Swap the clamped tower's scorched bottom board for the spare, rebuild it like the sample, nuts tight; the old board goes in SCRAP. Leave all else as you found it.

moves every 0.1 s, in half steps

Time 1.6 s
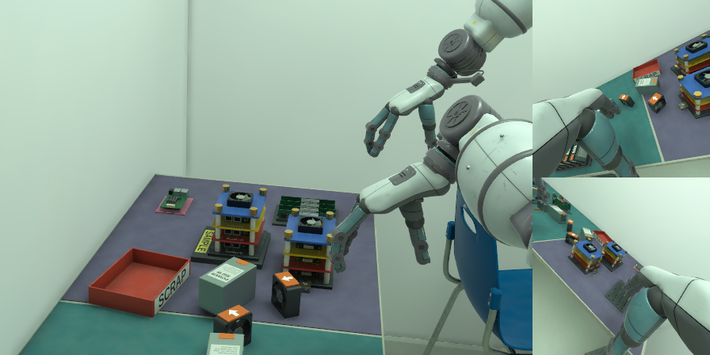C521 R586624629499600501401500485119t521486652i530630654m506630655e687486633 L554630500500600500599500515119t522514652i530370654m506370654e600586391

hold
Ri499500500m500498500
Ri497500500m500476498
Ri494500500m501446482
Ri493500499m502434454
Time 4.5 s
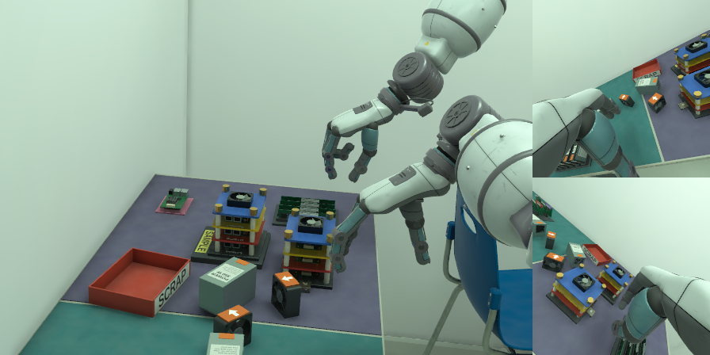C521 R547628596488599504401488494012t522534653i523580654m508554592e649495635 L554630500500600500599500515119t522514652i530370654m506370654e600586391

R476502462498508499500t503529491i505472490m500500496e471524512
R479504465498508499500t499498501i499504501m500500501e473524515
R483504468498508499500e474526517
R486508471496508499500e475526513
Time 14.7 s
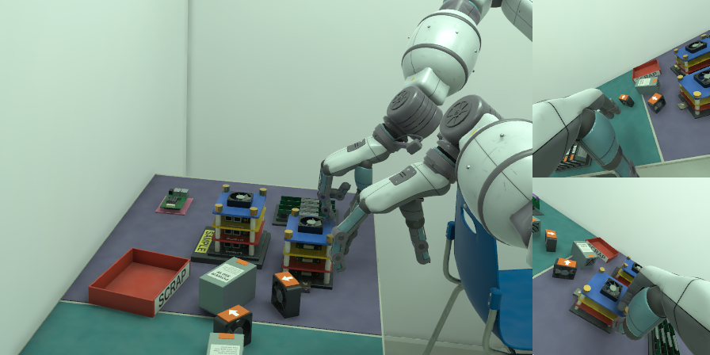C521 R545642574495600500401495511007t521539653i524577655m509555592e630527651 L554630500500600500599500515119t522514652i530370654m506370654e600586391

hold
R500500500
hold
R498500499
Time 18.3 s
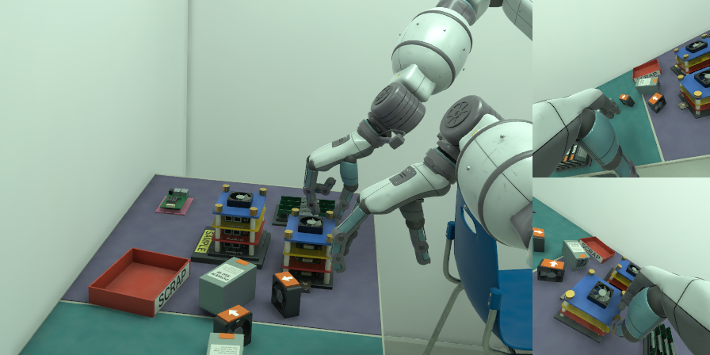C521 R538642581495600501401495511014t524531654i524578655m509555592e630527651 L554630499500600500599500515119t522514652i530370654m506370654e600586391

R521500527t495508499
R551502498t498508499
R538500476t500502500
R505498464t501499500
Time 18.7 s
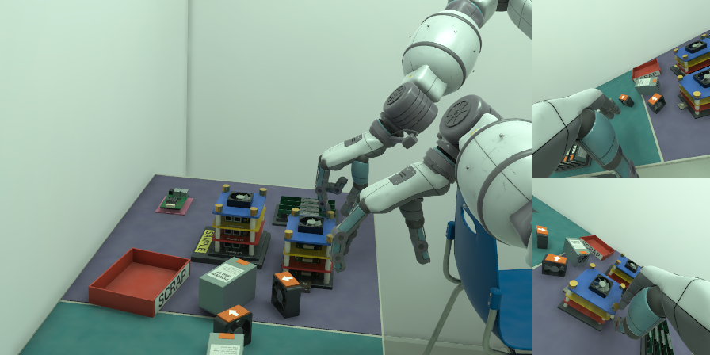C521 R544642581494600500401494512008t520540653i523582656m509555592e636529656 L554630500500600500599500515119t522514652i530370654m506370654e600586391

R496500457
R502502457i501494499e469482472
R483500474i501491498
R457498496
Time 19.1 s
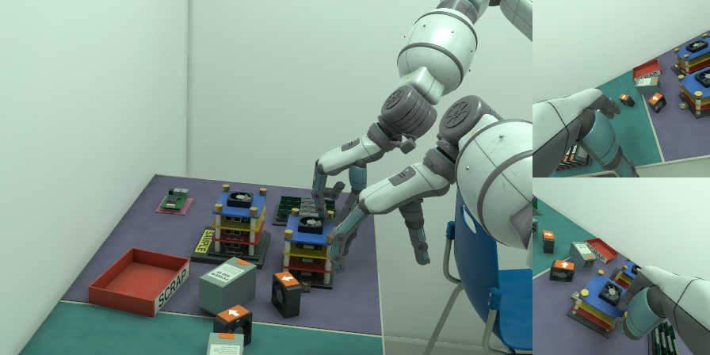C521 R541642574495600501401495511007t521538653i524577655m509555592e628526650 L554630499500600500599500515119t522514652i530370654m506370654e600586391

R467500519i500499500
R489502536i500502500
R495500544
R495500546i500501500
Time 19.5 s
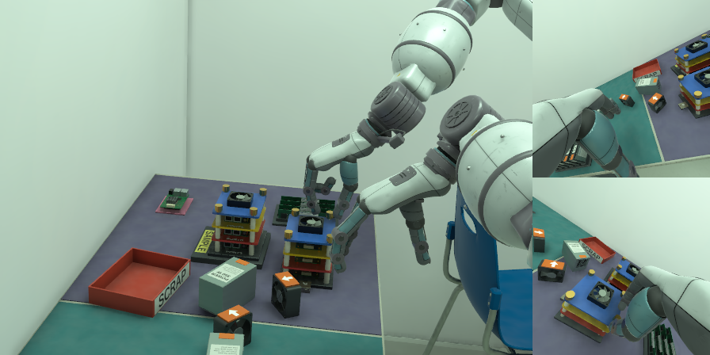C521 R538642581495600500401495511014t524531655i524577654m509555592e630527652 L554630499500600500599500515119t522514652i530370654m506370654e600586390

R521502527t494508498e532508524
R550502500t497508498e533506522
R537500475t500502499
R505498464t501499500
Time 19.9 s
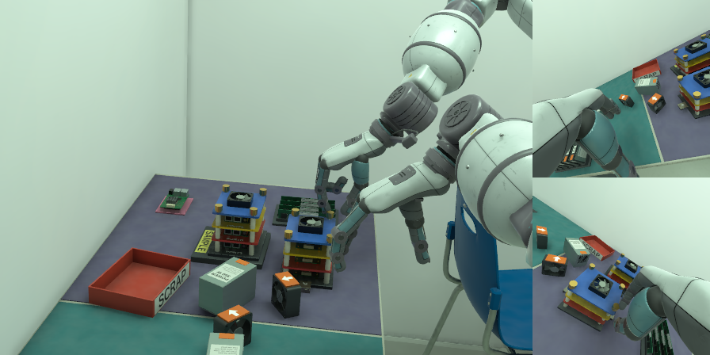C521 R544642581494600500401494512008t520540653i523582656m509555592e635529656 L554629500500600500599500515119t522514652i530370654m506370654e600586391

R496500457
R507502456i501494499
R512502472i501492499
R509498490i501493499
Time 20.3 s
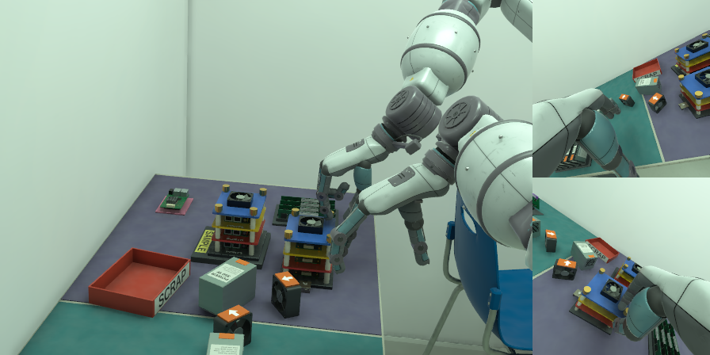C521 R545642574495600501401495511007t521538653i524577655m509555592e630527651 L554630499500600500599500515119t522514652i530370654m506370654e600586390

Ri500499500
Ri500501500
hold
hold
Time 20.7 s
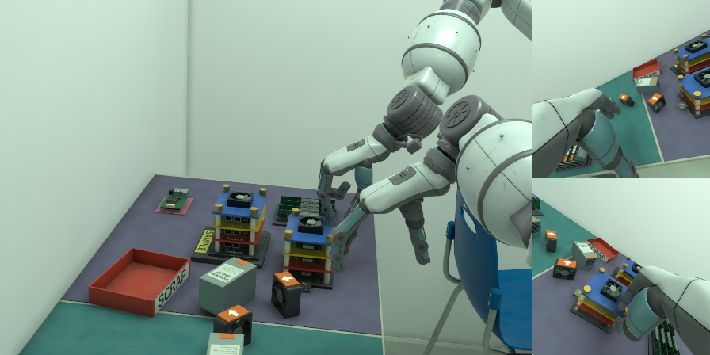C521 R545642574495600501401495511007t521538653i524577655m509555592e630527652 L554630500500600500599500515119t522514652i530370654m506370654e600586391

R468500503t500497500i499504500
R441500508
R456500520
R488502534e519502514
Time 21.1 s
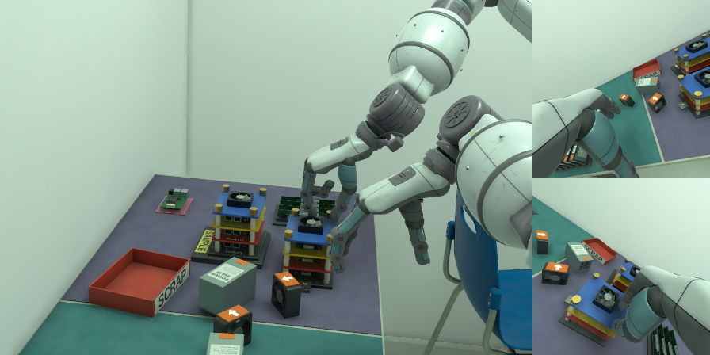C521 R537642576495600501401495511012t522535653i523580655m509555592e627526649 L554630499500600500599500515119t522514652i530370654m506370654e600586391

R497500545
R496498547
R527500527t495508499
R561502497t498508499
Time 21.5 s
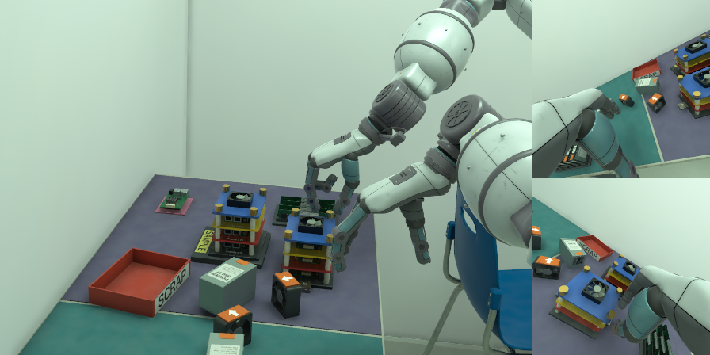C521 R539642584495600500401495512013t521534653i523581655m509555592e634528654 L554630500500600500599500515119t522514652i530370654m506370654e600586391

R545500474t500502500
R509498463t501500500
R498500458
R501502456t501499500i501494499
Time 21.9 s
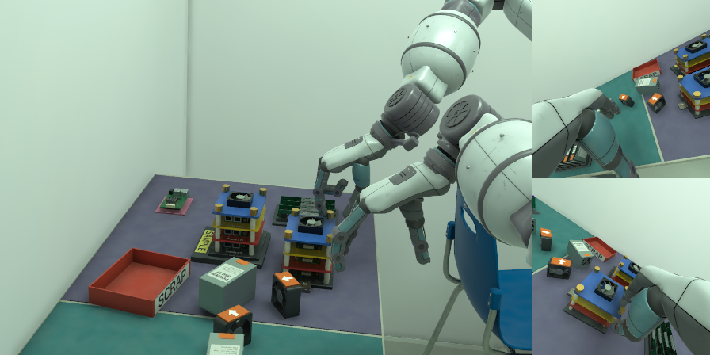C521 R544642577495600501401495512014t521536653i522586656m509555592e632529654 L554630500500600500599500515119t522514652i530370654m506370654e600586391

R476502474i501492499e465484469
R449498497i501495499e467484469
R459498519i500499500e492496491
R487502536i500501500e518508516
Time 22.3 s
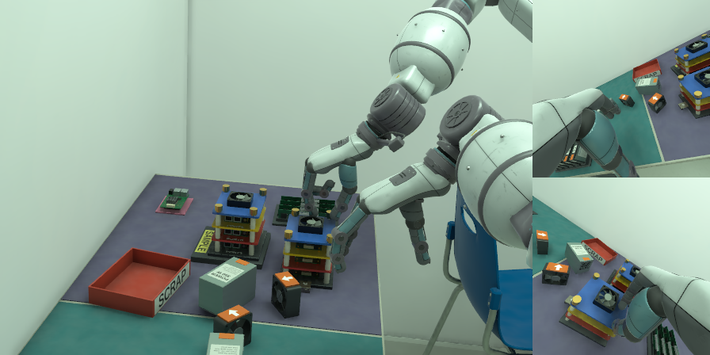C521 R537642577495600501401495511012t524534653i523579655m509555592e627526649 L554630499500600500599500515119t522514652i530370654m506370654e600586391

R495500546
R494500548t496503499
R527500527t495508499
R561502497t497508499
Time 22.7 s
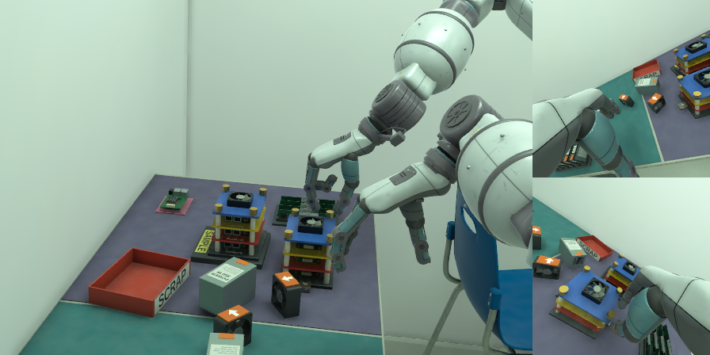C521 R541642584495600500401495511012t521535653i523580655m509555592e634529655 L554630500500600500599500515119t522514652i530370654m506370654e600586391

R545500474t500502500
R509498463t501500500
R493500452t501499500e458478465
R498502445
